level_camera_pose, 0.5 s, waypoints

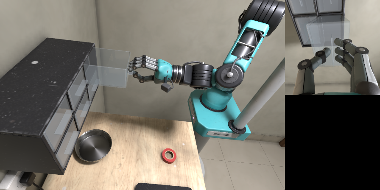R 0 303 441, -100 0 5, 0 -100 -1, 7, tips 0 -11 121, 19 11 123, 0 11 123, -19 10 123. Camera 679, 7 68 73, 100 -10 0
R500576360400500505500400499007t500500500i500500500m500500500r500500500

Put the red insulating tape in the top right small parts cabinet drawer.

R506579358400507504493400497027t500489501i500510500m500510501r500510501
